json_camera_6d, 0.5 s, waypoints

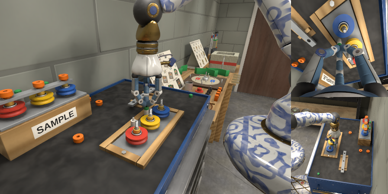R 2 14 522, -1 91 41, 0 41 -91, 0, tips 0 -7 147, 7 4 147, -6 4 147. Base. Camera 295, 1 -91 -41
{"arm": {"position": [0.002, 0.014, 0.522], "rotation": [1.000, 0.012, 0.007, 0.002, 0.406, -0.914], "gripper": 0.000, "thumb": [0.000, -0.007, 0.147], "index": [0.007, 0.004, 0.147], "middle": [-0.006, 0.004, 0.147]}, "base": [0.000, 0.000, 0.000]}

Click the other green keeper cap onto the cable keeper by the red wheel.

{"arm": {"position": [0.004, 0.009, 0.521], "rotation": [1.000, 0.007, 0.004, 0.001, 0.406, -0.914], "gripper": 0.000, "thumb": [0.000, 0.004, 0.142], "index": [-0.004, -0.003, 0.140], "middle": [0.006, -0.003, 0.140]}, "base": [0.000, 0.000, 0.000]}
